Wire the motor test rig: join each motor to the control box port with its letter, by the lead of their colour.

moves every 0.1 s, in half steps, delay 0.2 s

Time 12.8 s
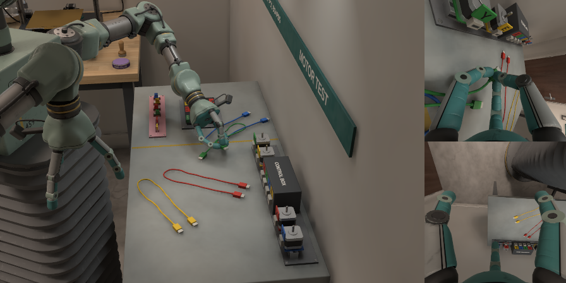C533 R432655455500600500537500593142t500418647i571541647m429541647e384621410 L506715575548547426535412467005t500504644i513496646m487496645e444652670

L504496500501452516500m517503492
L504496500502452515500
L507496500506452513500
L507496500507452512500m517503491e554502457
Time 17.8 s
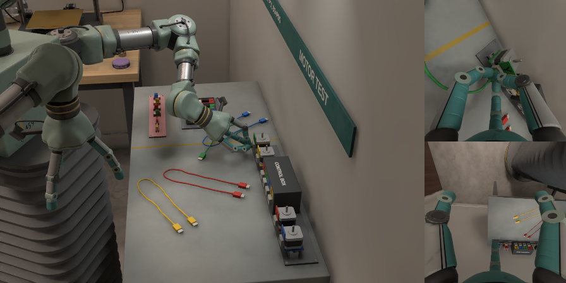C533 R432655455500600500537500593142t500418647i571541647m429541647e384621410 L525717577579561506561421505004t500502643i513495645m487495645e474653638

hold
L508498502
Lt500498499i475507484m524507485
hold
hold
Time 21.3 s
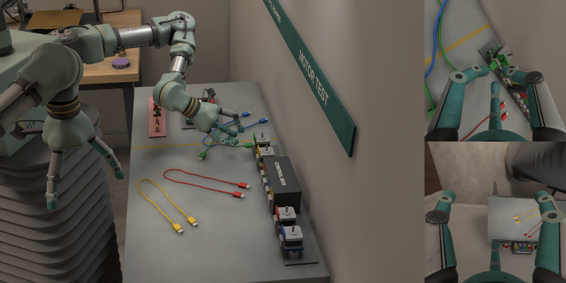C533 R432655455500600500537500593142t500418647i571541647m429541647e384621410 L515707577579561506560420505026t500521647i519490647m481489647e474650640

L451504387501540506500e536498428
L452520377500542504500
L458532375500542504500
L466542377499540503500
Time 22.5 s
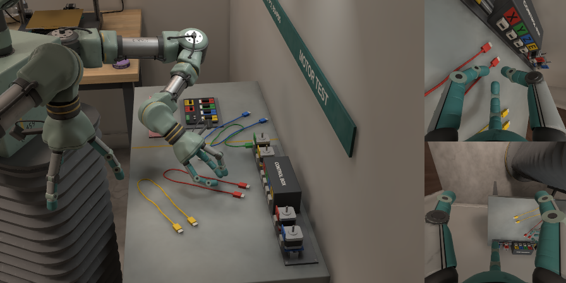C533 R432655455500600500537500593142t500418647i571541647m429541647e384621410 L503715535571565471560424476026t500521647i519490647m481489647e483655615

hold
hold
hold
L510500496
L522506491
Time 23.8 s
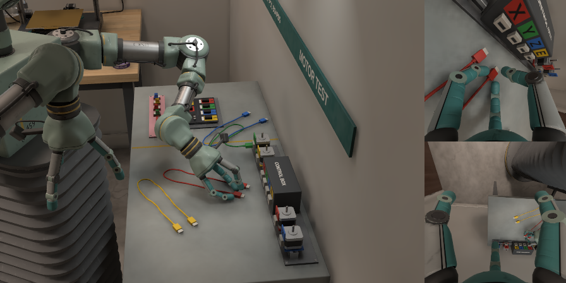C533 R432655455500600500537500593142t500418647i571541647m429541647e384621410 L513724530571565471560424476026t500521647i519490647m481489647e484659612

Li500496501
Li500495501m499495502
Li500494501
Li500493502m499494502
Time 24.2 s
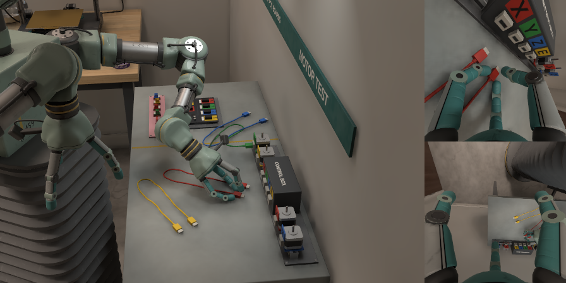C533 R431655455500600500537500593142t500418647i571541647m429541647e384621410 L514725530571564470559423475023t500521647i518493646m482493645e483660612

Lt500495500i496498501m504498501
Lm504499501
Lt500495500i496499501
Lt500495500i496499501m504499501
Lt500495500i500496501m500497501
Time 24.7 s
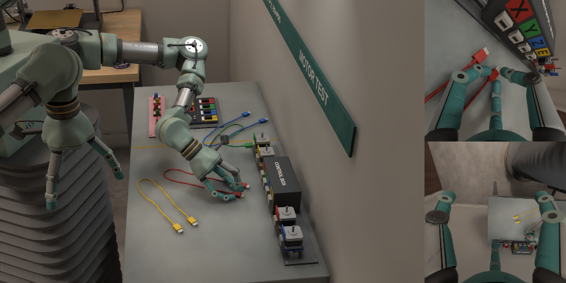C533 R432655455500600500537500593142t500418647i571541647m429541647e384621410 L514725530571564470559423475020t500518647i517494646m483494646e483660612

Lt500495500
Lt500495500
Lt500495500
Lt500495500
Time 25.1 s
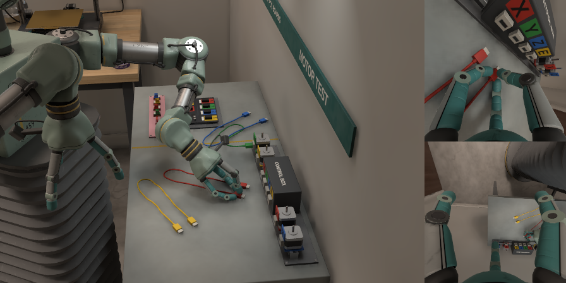C533 R432655455500600500537500593142t500418647i571541647m429541647e384621410 L514725530571564470559423475012t500511647i515495646m486495646e483660612

Lt500499499i498497500m502498500
Lt500497498i494500498m506500498
Lt500494496i490502496m511503496
Lt500493496i488503495m512503495
hold
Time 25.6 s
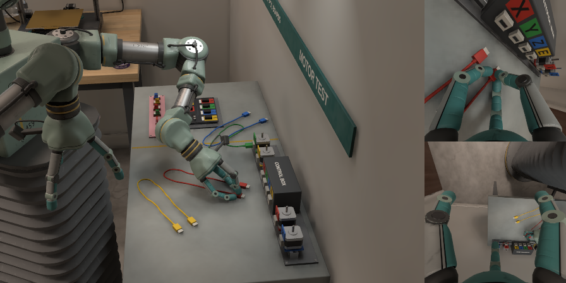C533 R432655455500600500537500593142t500418647i571541647m429541647e384621410 L514725530571564470559423475008t500506646i515496645m486496646e483660612

Lt500495497
Lt500496498
Lm511502495
hold
Lt500495497i488503494m513503493
L498490501t500494497i487503494m514503493
L498474497501498502500i486503494
L497452483501492502500
L496434463501484502500t500496498i486504493m514504493e514460439
L496434429501472502500i485504493e517462391
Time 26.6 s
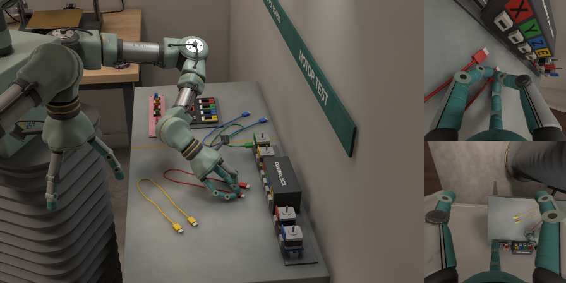C533 R432655455500600500537500593142t500418647i571541647m429541647e384621410 L514724530571564470559423475005t500504644i514496646m487496645e483660612

L498442398501464502500i485504492e513466346
L502460374501458502500t500497498
L508478365500458500500
L523496366501456497500m515504492
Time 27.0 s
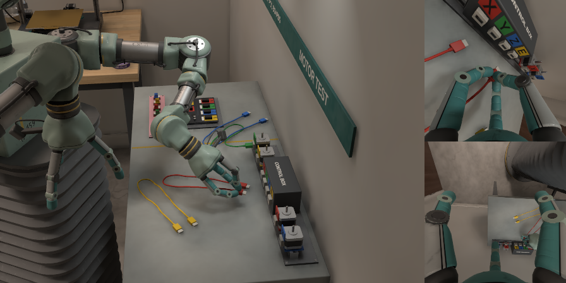C533 R432655455500600500537500593142t500418647i571541647m429541647e384621410 L514716521573565479563424483005t500503644i514496646m487496645e486654598

L536510376501458497500
L548514407501466497500
L552516439499476498500
L544510473
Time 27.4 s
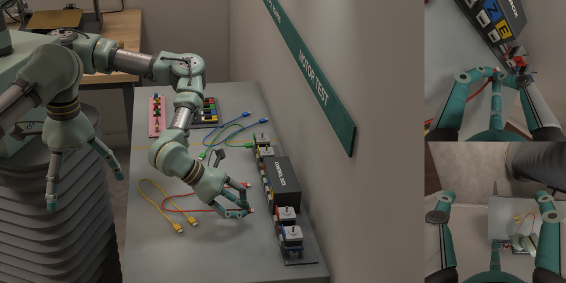C533 R432655455500600500537500593142t500418647i571541647m429541647e384621410 L518714498576565500565424499005t500504644i514496645m487496645e482654568

L532506492t500498499
L519500500i485503492
hold
hold
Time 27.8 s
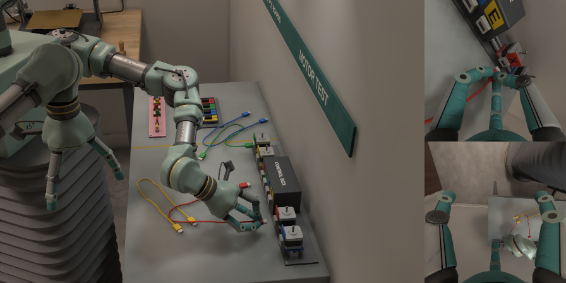C533 R432655455500600500537500593142t500418647i571541647m429541647e384621410 L525717492576565506564424504005t500504644i514496645m487496645e478658557

L499498503
L499498503
hold
Li484503492
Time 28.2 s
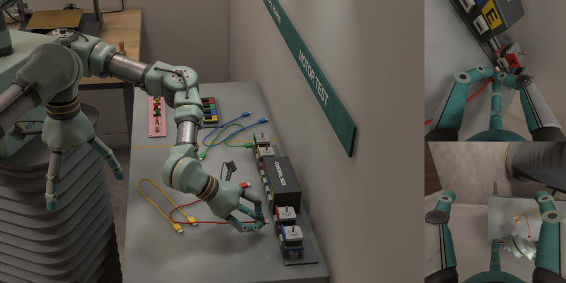C533 R432655455500600500537500593142t500418647i571541647m429541647e384621410 L526717492576564505564424504005t500504644i514496645m487496645e478658557

hold
Lt500498499
hold
hold
hold
Lm516503492
L499496506
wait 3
Li484502492
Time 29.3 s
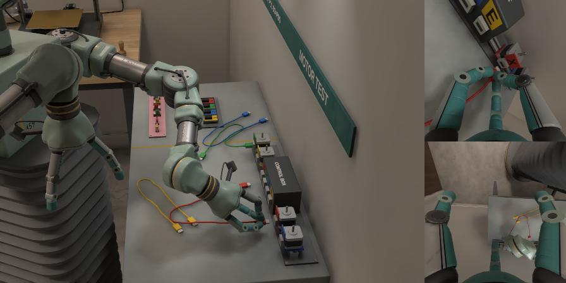C533 R432655455500600500537500593142t500418647i571541647m429541647e384621410 L526717492576564505564423504005t500504644i514496645m487496645e478658557

hold
hold
L507496503500500493500m516504491
L513496502501498490500
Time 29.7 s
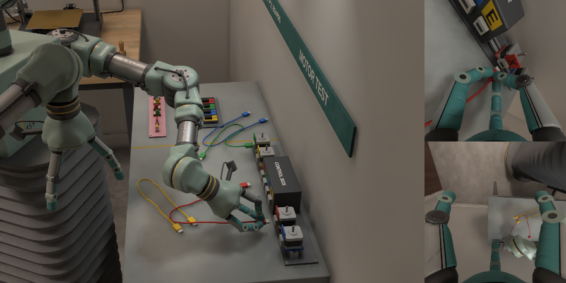C533 R432655455500600500537500593142t500418647i571541647m429541647e384621410 L526717492576564505564423504005t500504644i514495645m487496645e478658557

L515498502501498490500
L515498502i483503492m517503491
L512498504
L510498505
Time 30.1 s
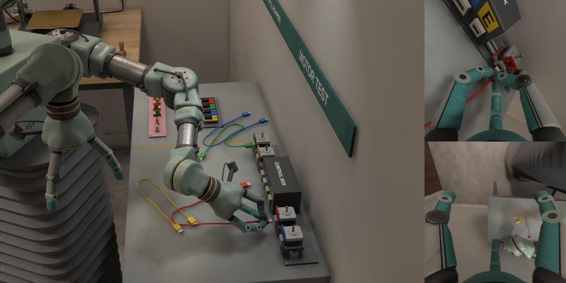C533 R432655455500600500537500593142t500418647i571541647m429541647e384621410 L529716492579561506561421505005t500504644i514495645m487496645e477659556

L508496505
hold
hold
Lt500499500
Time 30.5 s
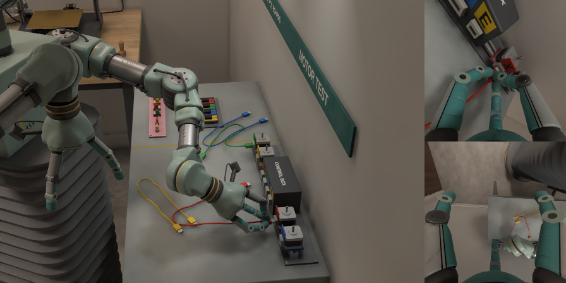C533 R431655455500600500537500593142t500418647i571541647m429541647e384621410 L530716492579561506561421504005t500503644i514495645m487495645e477659556

Li483503491
hold
L505498504t500496498i478507487m522507487
L508498505t500495497i477507486m523508485
L510498505
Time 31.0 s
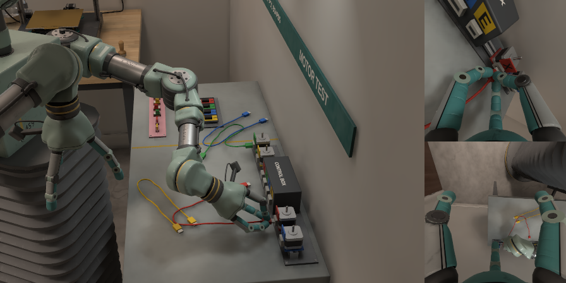C533 R432655455500600500537500593142t500418647i571541647m429541647e384621410 L530716492579561506561421505005t500503644i514495645m487495645e477659556

Lt500496498m523507486
L509498506499500498500
L508500505
Lt500497498
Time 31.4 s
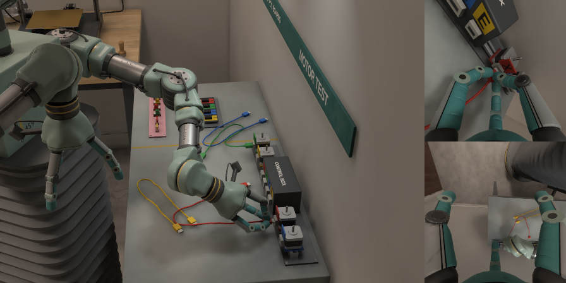C533 R431655455500600500537500593142t500418647i571541647m429541647e384621410 L530716492579561506561421504004t500502644i513495645m488495645e477659556

hold
hold
Lt500497499m523507486
hold
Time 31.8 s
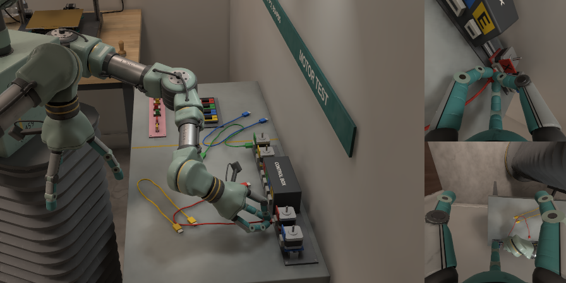C533 R431655455500600500537500593142t500418647i571541647m429541647e384621410 L531716492579561506560420505004t500502643i513495645m488495645e477659556

hold
L510498508i477507486
hold
L511498510m524507485
hold
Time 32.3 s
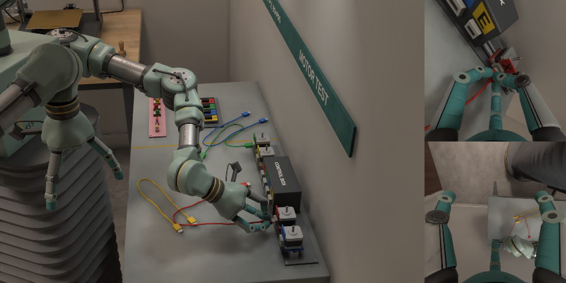C533 R431655455500600500537500593142t500418647i571541647m429541647e384621410 L531716492579561506560420505004t500502644i513495644m488495645e477659556

hold
hold
hold
L509496506
L509494506
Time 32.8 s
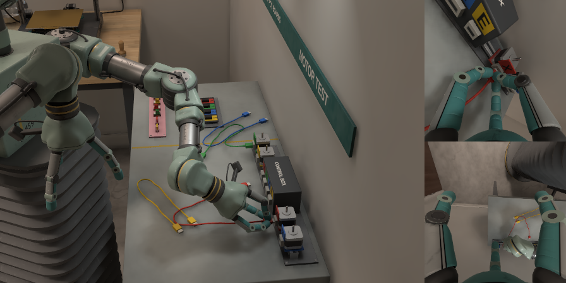C533 R431655455500600500537500593142t500418647i571541647m429541647e384621410 L531716492579561506560420505004t500502644i513495644m488495645e477659556

hold
Li476507486
L507502507
L507508507
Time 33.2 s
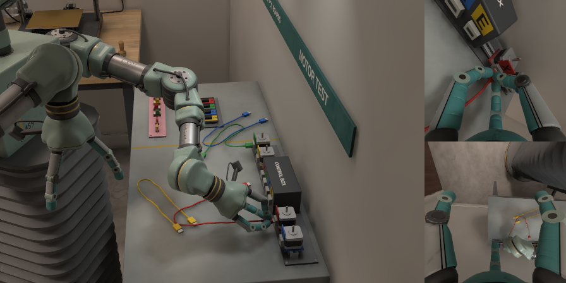C533 R431655455500600500537500593142t500418647i571541647m429541647e385621410 L531716492579561506561421505004t500502644i513495644m488495645e477659556

hold
hold
L510496508
L510492508
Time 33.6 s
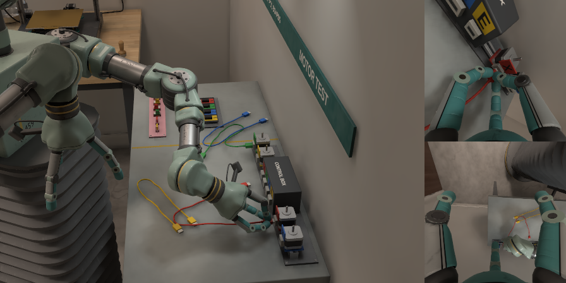C533 R431655455500600500537500593142t500418647i571541647m429541647e385621410 L531717492579561506560420505004t500502644i513495644m488495645e477659556

L510490508
hold
L507500507t500498499
L507506507
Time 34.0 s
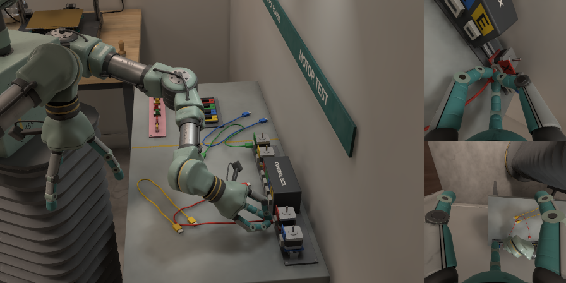C533 R431655455500600500537500593142t500418647i571541647m429541647e385621410 L531716492579561506560420505004t500502644i513495644m488495645e477659556

L507508507
hold
L509498506
L509492506
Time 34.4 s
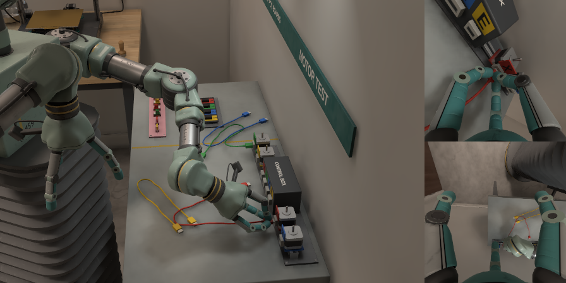C533 R431655455500600500537500593142t500418647i571541647m429541647e385621410 L531717492579561506560420505004t500502644i513495644m488495645e477659556

L509490506
hold
L507500507
L507506507
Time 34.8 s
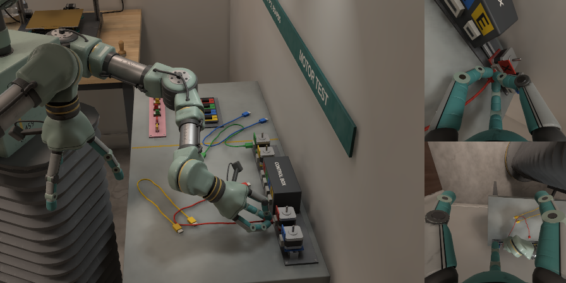C533 R432655455500600500537500593142t500418647i571541647m429541647e385621410 L531716492579561506560421505004t500502644i513495644m488495645e477659556

hold
hold
L509500506
L509498506
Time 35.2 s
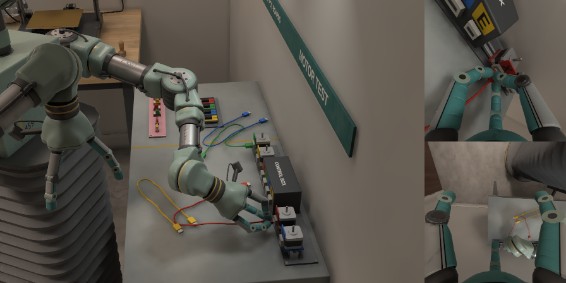C533 R431655455500600500537500593142t500418647i571541647m429541647e384621410 L531717492579560506560420505004t500502644i513495644m488495645e477660556

L509496506
hold
hold
L510494508
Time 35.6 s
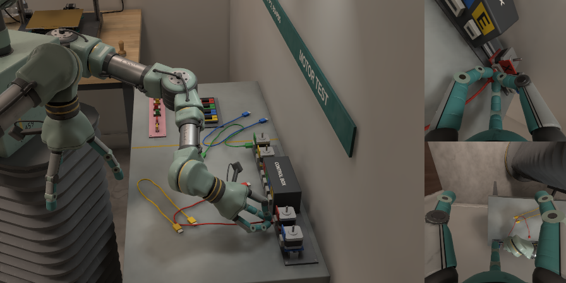C533 R431655455500600500537500593142t500418647i571541647m429541647e385621410 L531717492579561506560420505004t500502644i513495644m488495645e477660556

L510492508
hold
hold
L510500508
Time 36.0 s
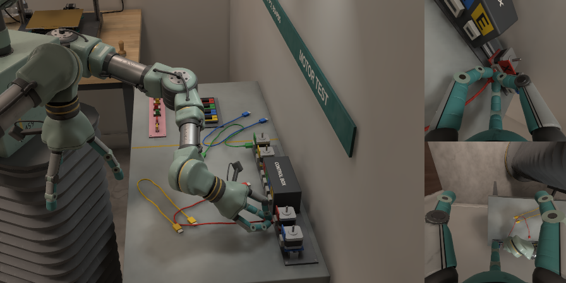C533 R431655455500600500537500593142t500418647i571541647m429541647e385621410 L531716492579561506561421505004t500502644i513495644m488495645e477659556

L510506508
hold
hold
L510498508
L510492508
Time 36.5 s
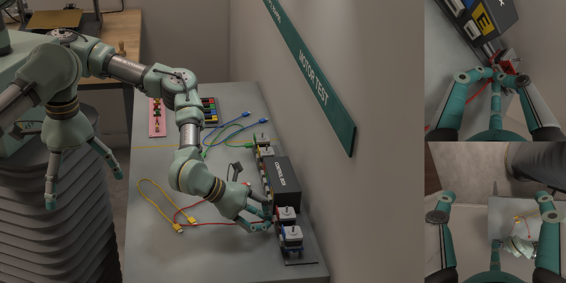C533 R431655455500600500537500593142t500418647i571541647m429541647e384621410 L531717492579561505560420505004t500502644i513495644m488495645e477660556

L509490506
hold
L507500507
L507506507
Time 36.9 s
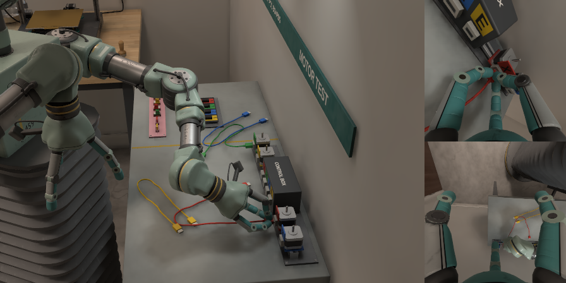C533 R432655455500600500537500593142t500418647i571541647m429541647e385621410 L532716492579561506560420505004t500502644i513495644m488495645e477659557

hold
hold
L509496506
L509492506
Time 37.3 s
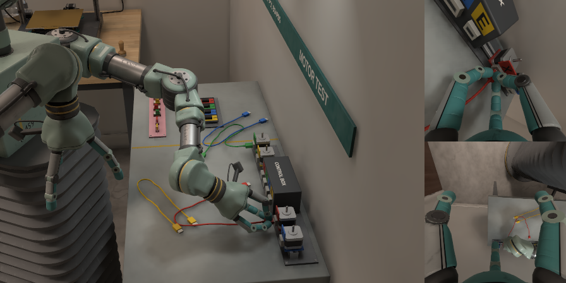C533 R431655455500600500537500593142t500418647i571541647m429541647e385621410 L532717492579561506560420505004t500503644i513495644m488495645e477660556

L509490506
hold
L507500507
L507506507
